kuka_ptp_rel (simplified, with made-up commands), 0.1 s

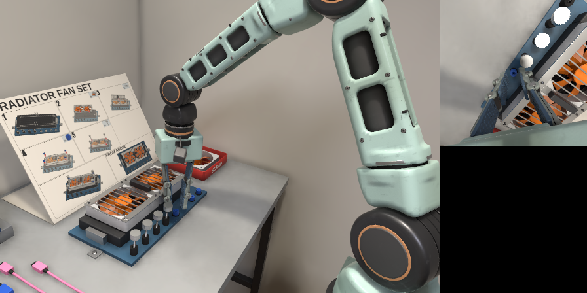R joints 22 26 21 108 -12 48 35, 491 -41 52, 0 0 -100, 50 87 0, 25. Torso joints 235. Base. Camera 54 441 505, 51 -75 -42, -80 -59 9

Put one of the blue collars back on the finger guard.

PTP_REL {A1 -0.08, A2 0.21, A3 -0.09, A4 0.07, A5 -0.09, A6 -0.27, A7 0.08}
